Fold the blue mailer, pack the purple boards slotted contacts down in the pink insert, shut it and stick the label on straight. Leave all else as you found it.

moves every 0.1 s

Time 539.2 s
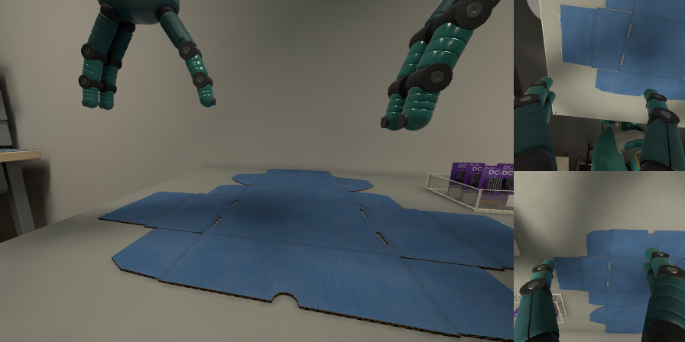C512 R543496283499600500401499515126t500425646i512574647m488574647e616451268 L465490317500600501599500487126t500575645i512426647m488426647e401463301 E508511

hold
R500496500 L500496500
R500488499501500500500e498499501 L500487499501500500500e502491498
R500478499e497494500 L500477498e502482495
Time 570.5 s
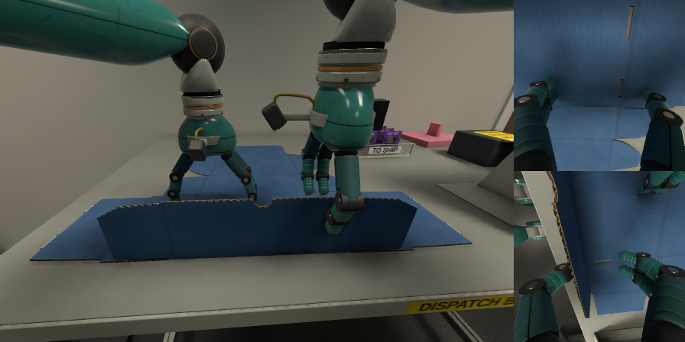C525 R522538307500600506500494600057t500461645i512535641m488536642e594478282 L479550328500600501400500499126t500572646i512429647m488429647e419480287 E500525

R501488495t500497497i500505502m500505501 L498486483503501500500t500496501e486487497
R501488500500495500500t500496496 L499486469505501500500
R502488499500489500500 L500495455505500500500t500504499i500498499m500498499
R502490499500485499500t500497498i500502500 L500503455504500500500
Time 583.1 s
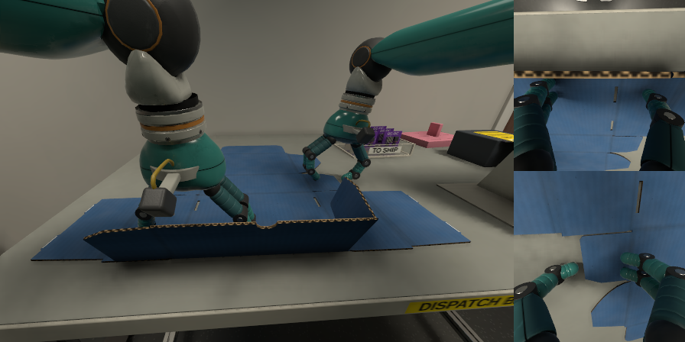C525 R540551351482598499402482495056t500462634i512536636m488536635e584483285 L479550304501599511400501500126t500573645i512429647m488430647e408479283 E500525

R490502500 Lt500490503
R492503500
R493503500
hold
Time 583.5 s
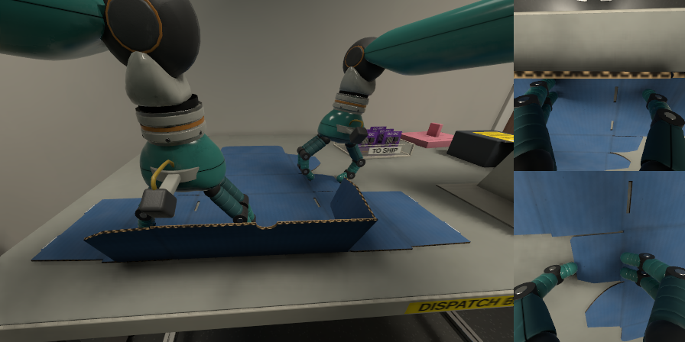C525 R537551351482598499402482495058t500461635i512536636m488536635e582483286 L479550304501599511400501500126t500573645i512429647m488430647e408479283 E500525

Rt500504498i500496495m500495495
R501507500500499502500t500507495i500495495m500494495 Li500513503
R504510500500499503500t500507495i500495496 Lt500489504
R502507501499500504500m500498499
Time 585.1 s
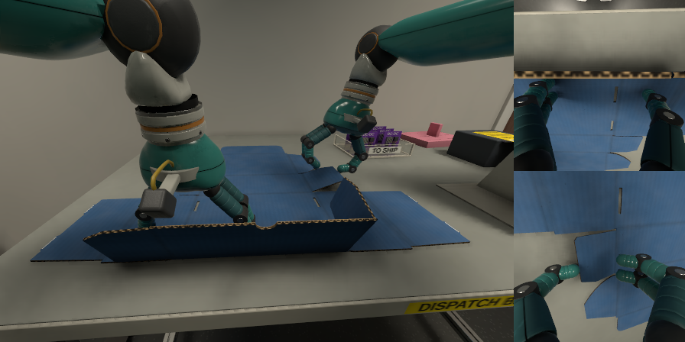C525 R537545351474596499404474495046t500466629i512529630m488529630e585482285 L479550304501599511400501500126t500573645i512429646m488430647e408479283 E500525

R489492499t500509498
R488495499t500509498 Li500514505
R487498499t500509499
R485498499t500508500
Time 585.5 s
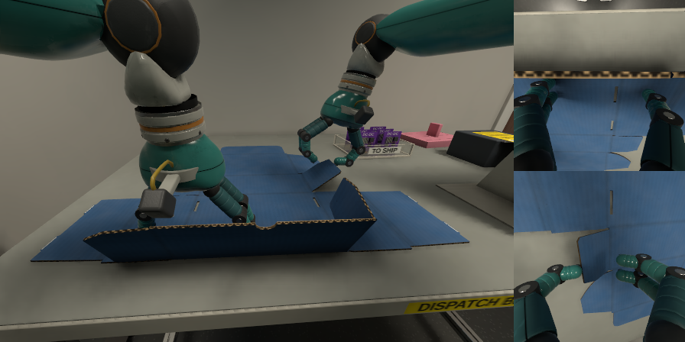C525 R535541351474597499404474495043t500469626i512529630m488529630e584480285 L479550304501599511400501500126t500572645i512429647m488430647e407479283 E500525

R483497499499499500500t500507501
R481497499499499501500t500506502
R481499499499499503500t500505503
R481500499t500502505
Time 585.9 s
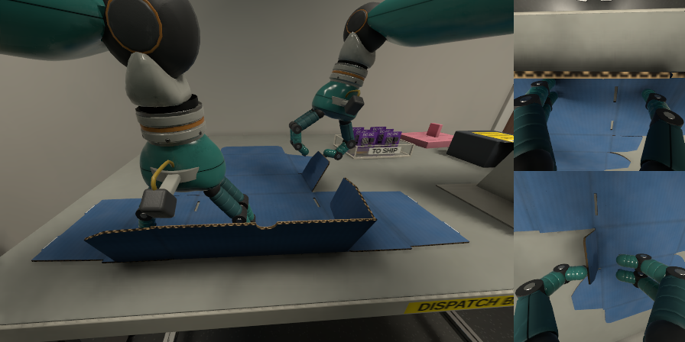C525 R530538351473596499404473495035t500477624i512529630m488529630e582479286 L479550304501599511400501500126t500572645i512429647m488430647e408479283 E500525

R481501499499499503500t500498507 Li500514503
R482502499499499503500t500494508
R483504499499500503500t500491508
R484508499500500500500t500488508e491500503
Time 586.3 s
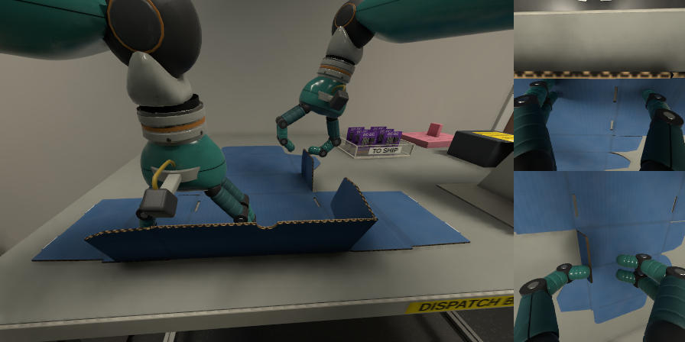C525 R522537350470595498405470495037t500475629i512529630m488529630e579479287 L479550304501599511400501500126t500572645i512429646m488430647e408479283 E500525

R485512499500500496500t500486508
R485506501500500492500t500492503 Lt500489504
R487506500500500490500
R492504500501500493500t500498500
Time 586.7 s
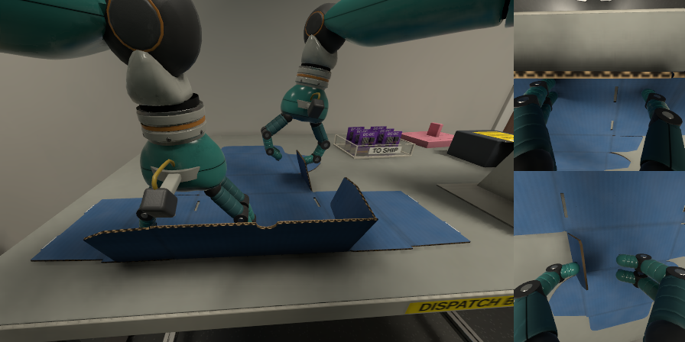C525 R517540350481598499402481494048t500464634i512529630m488529630e571478289 L479550304501599511400501500126t500572646i512429647m488430647e408479283 E500525

R498503501500500497500t500500498
R500502501t500502497
Rt500503497
Rt500504497
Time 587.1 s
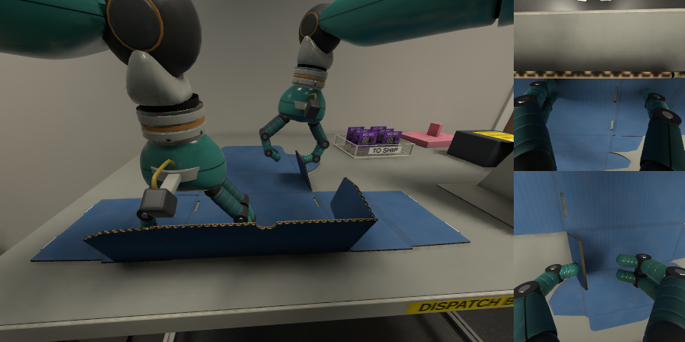C525 R516540350483598499402483495047t500465631i512529630m488529630e569477289 L479550304501599511400501500126t500572646i512429647m488430647e408479283 E500525

Rt500504498 Lt500490503
R500502501t500504498
R499503502
Rt500503499
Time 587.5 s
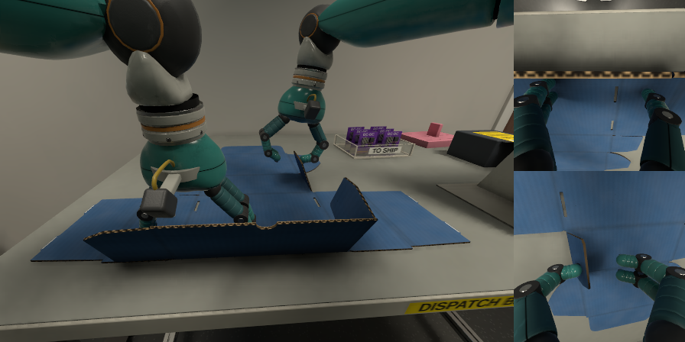C525 R516540350483598499402483494044t500468629i512529630m488529630e569477289 L479550304501599511400501500126t500572646i512429647m488430647e408479283 E500525

Rt500503499 Lt500490502
hold
hold
Rt500501500
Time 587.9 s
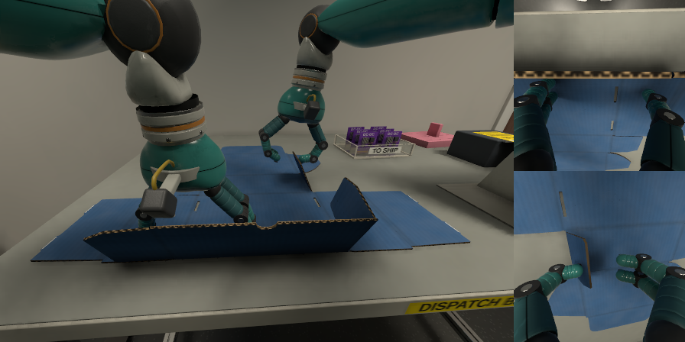C525 R516540350483598499402483494042t500470629i512529630m488529630e569478289 L479550304501599511400501500126t500572645i512429646m488430647e408479283 E500525

R498503501500500497500 Lt500490503
R492506500500500493500
R488509500500500492500
R488511500501500494500
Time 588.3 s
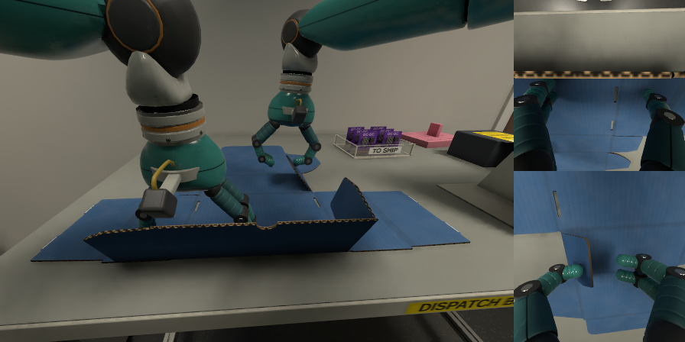C525 R513543350492600499401492494042t500470629i512529630m488529630e562477290 L479550304501599511400501500126t500573645i512429646m488430647e408479283 E500525

R491511500
R492510500500500501500t500500501
R493511500499500503500t500499501
R494511501499500504500 Li500513504
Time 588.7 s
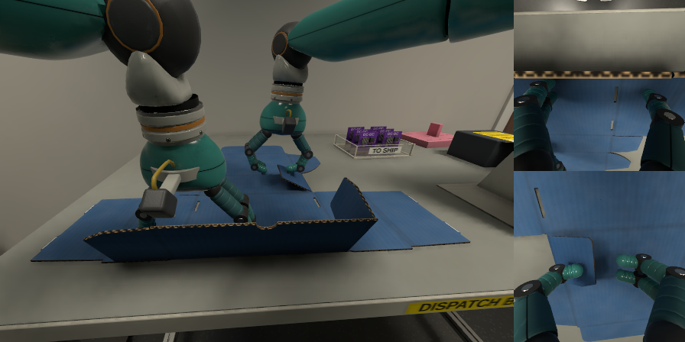C525 R510547349490600499401490495042t500470629i512529630m488529630e559480289 L479550304501599511400501500126t500573645i512429646m488430647e408479283 E500525

R496510501500500504500
R497510501500500505500
R499508501500500504500
hold
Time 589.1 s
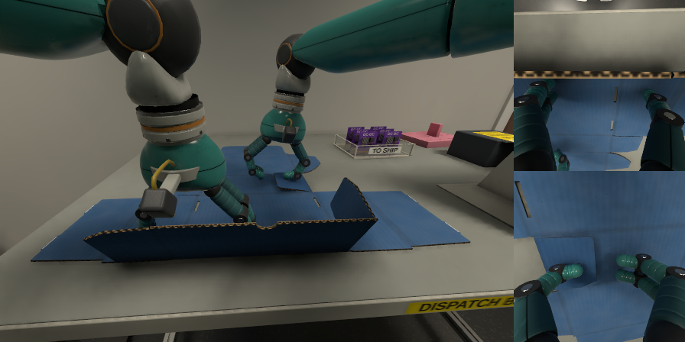C525 R508550349485599499401485495043t500470629i512529630m488529630e560483289 L479550304501599511400501500126t500572645i512429647m488430647e408479283 E500525

R501498502500500499500t500499500 Lt500489504
R502490505500500496500
R506484504500500492500
R513482501500500489500
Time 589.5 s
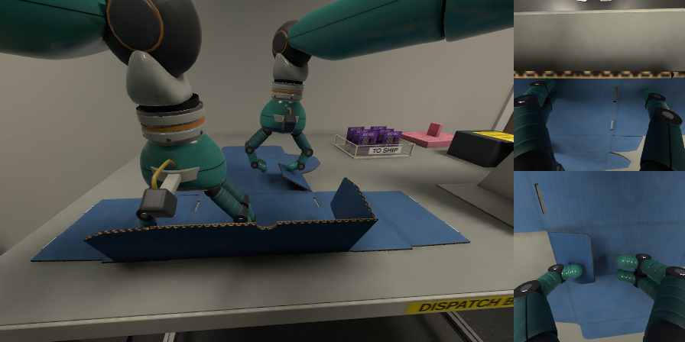C525 R511545350493600500400493495044t500469629i512529630m488529630e558480289 L479550304501599511400501500126t500572646i512429647m488430647e408479283 E500525

R517478497500500490500 Lt500490503
R518470494500500495500e521478502
R517466494t500496504i500506505m500506505
R514468495499500501500t500495504
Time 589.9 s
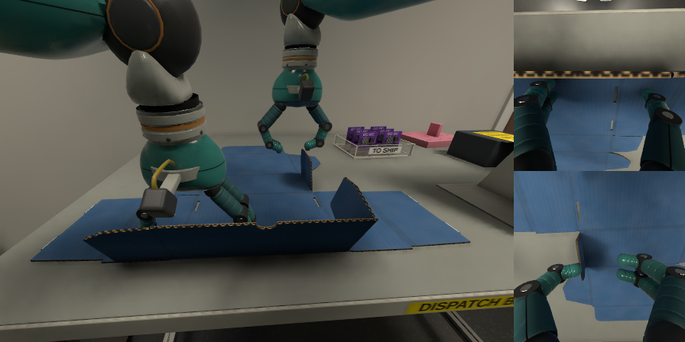C525 R519531348499600500400499494049t500467632i512532633m488532633e565471290 L479550304501599511400501500126t500572646i512429647m488430647e408479283 E500525

R517476490499500503500t500496504i500505504
R530488480499500503500
R540496474499500503500 Lt500491503
R542499472499500504500e557497481
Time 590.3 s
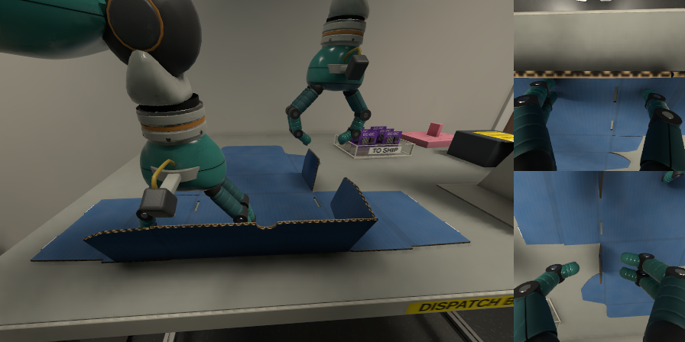C525 R532526338495600500400495494054t500464635i512535635m488535635e584468286 L479550304501599511400501500126t500572646i512429647m488430647e408479283 E500525

R541500471499500504500t500499500e554496477
R541501471499500503500e550497474
R542503473499500503500e545499471 Lt500491502
R543506476499500504500e542500469
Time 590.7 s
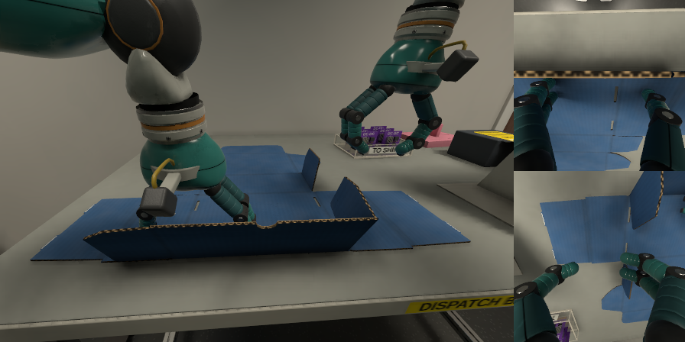C525 R548526327490600500401490494055t500463635i512535635m488535635e607466274 L479550304501599511400501500126t500572646i512430647m488430647e408479283 E500525

R543511483499500504500e535501470
R544522491498500503500
R541528498499500503500
R536535500499500504500
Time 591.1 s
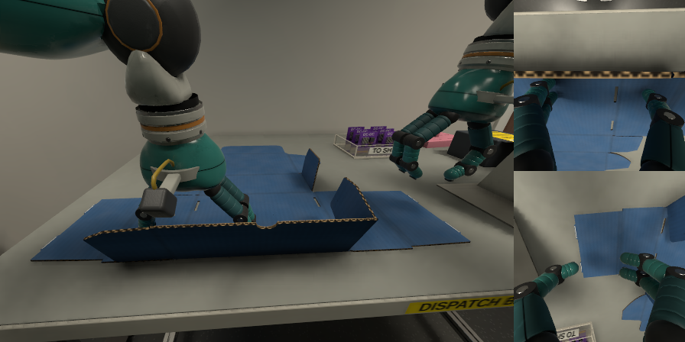C525 R569536322484599499401484495055t500463635i512535635m488535635e620469262 L479550304501599511400501500126t500572645i512429647m488430647e408479283 E500525

R522534501
R504532501500500502500
R495526500
R497518500
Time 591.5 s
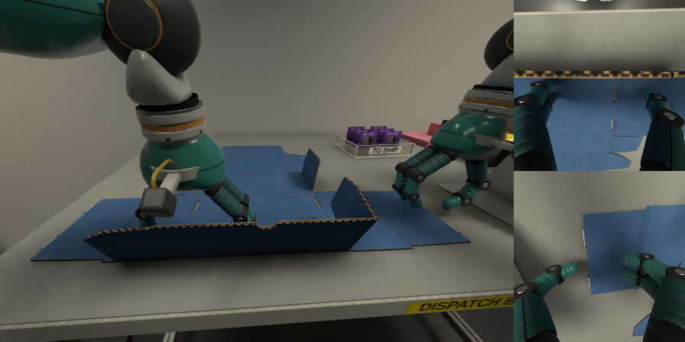C525 R572549321481598499402481494055t500463635i512535635m488535635e622475260 L479550304501599511400501500126t500572645i512429647m488430647e408479283 E500525

R500511501500500500500
R500509501
R499506501 Lt500490503
hold
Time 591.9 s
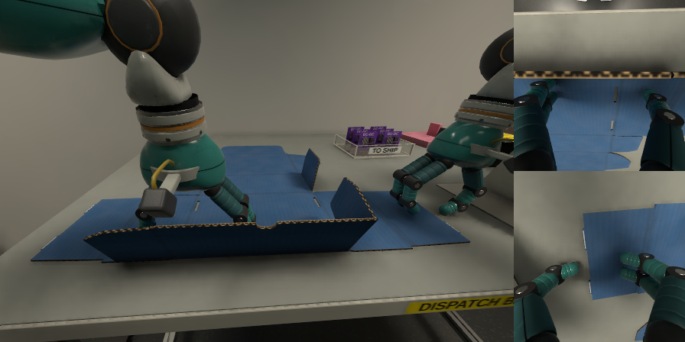C525 R572551322481598499402481494055t500463634i512535635m488535635e622477261 L479550304501599511400501500126t500572645i512429647m488430647e408479283 E500525

hold
R499505500
R499507500
hold
Rt500499502
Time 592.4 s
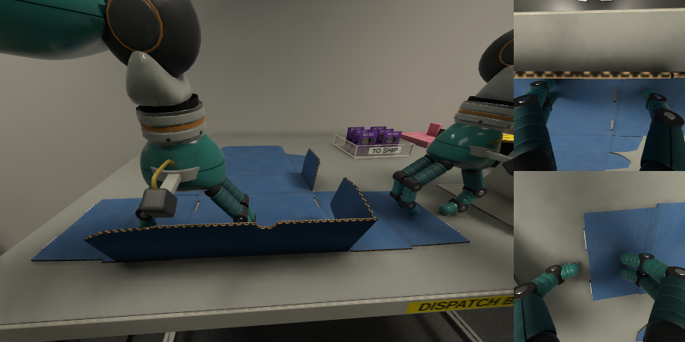C525 R572552322482598500402482495054t500464633i512535635m488535635e622477261 L479550304501599511400501500126t500572645i512429647m488430647e408479283 E500525

Rt500498503
hold
R497505500
R493505500t500497503 Lt500490504
R488505500t500497503
R487506499t500498503 Li500512503
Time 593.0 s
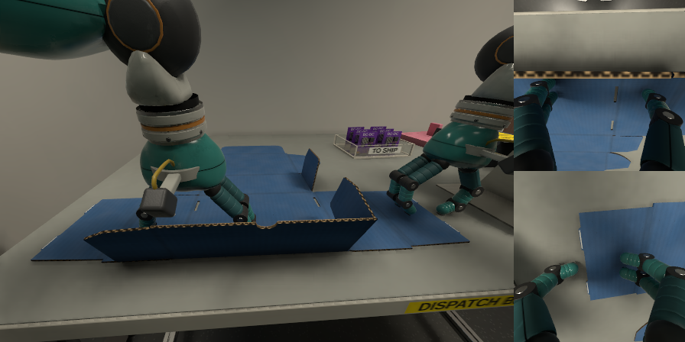C525 R571551322482598500402482495055t500463634i512535635m488535635e621477262 L479550304501599511400501500126t500572646i512430647m488430647e408479283 E500525

R489506499t500499503e497500504
R490506499t500500503
R491506499 Lt500490503
R493506499t500502502
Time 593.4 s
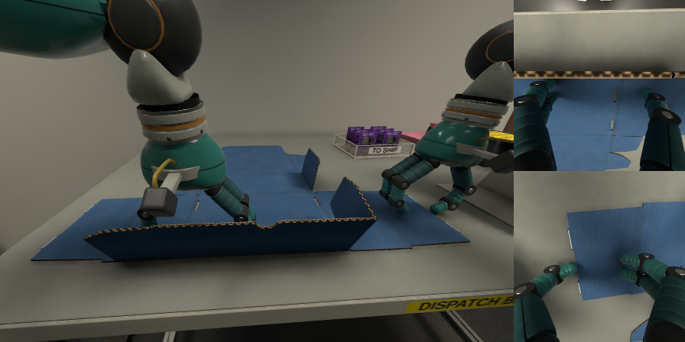C525 R567551322483599500402483495057t500461635i512535635m488535635e620476263 L479550304501599511400501500126t500572646i512430646m488430647e408479283 E500525

R495507499t500505498i500496495m500496495
R500511499499499503500t500508495i500495495m500495495 Lt500491502
R503513499499499504500t500507495
R501510499499500505500t500504499i500501500m500501500
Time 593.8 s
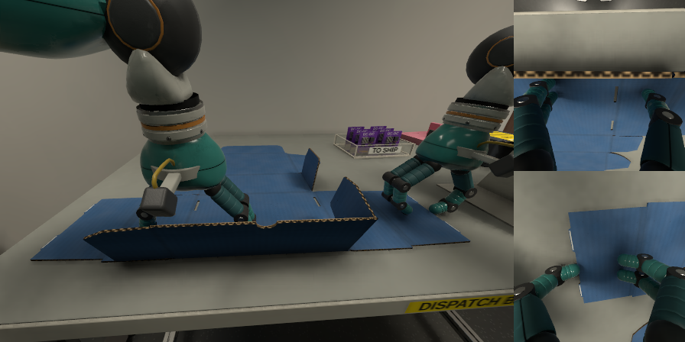C525 R568552322481598500402481494047t500467629i512531631m488531630e620477263 L479550304501599511400501500126t500572646i512429646m488430647e408479283 E500525

R498505499499500505500t500501504i500499500m500499500 Li500512504
R496502499499500504500
R495501499499500504500t500503502i500497499m500497499
R495501499499500504500t500504499i500497499m500497499
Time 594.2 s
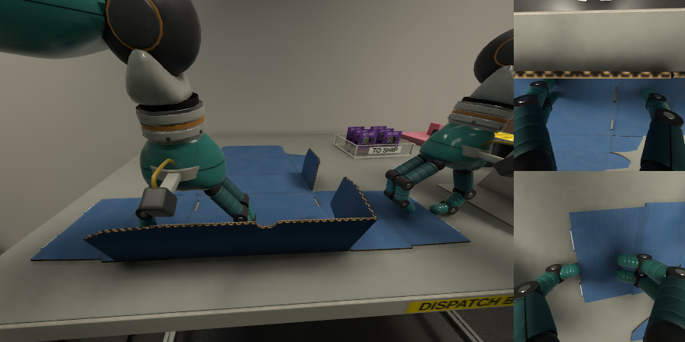C525 R568551322477597500403478494048t500465631i512530631m488530630e621477261 L479550304501599511400501500126t500572645i512429647m488430647e408479283 E500525

R495500499499500504500m500497499
R494497499
R494494499m500499500 Lt500491503
R493491499499500502500t500506498i500502501m500502501
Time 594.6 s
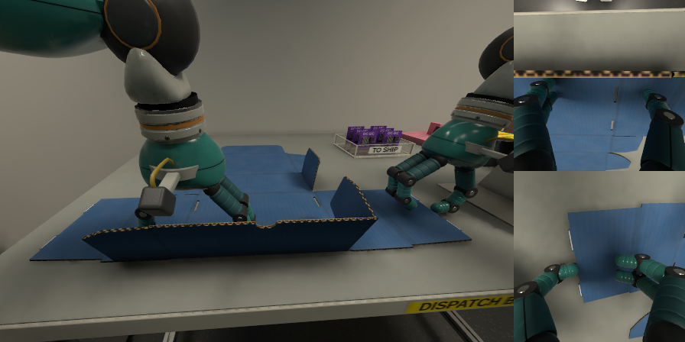C525 R568550322475597499403475495047t500464631i512528630m488527630e622477261 L479550304501599510400501500126t500572645i512430647m488430647e407479283 E500525

R492489499499500503500t500507498
R491488499t500509497
R491489499t500510497i500501500
R490490499t500511497 Li500511503
